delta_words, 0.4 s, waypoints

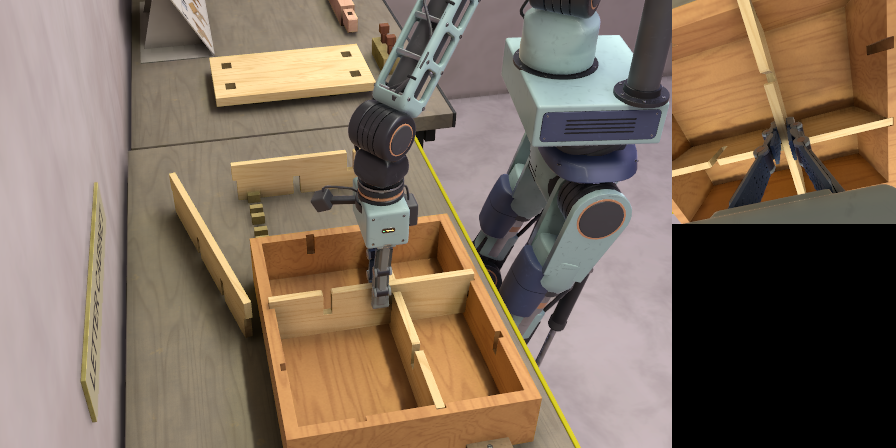R 54 834 938, 0 100 0, -19 0 98, 11. Base. Camera 920, -1 60 80, 100 1 0

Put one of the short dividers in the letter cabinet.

R right 1 down 18 away 1 tipnear 1 close 11
